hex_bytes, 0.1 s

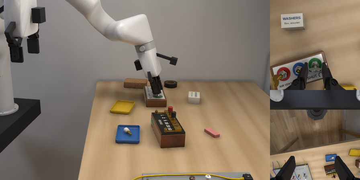R -283 222 900, 0 100 0, 15 0 99, 89. L 92 446 1301, 30 95 -8, -24 0 -97, 35. Camera 520, 1 34 94, 100 -2 0

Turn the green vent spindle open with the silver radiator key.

8008008008008008000008058007FC8027D07EDBBA
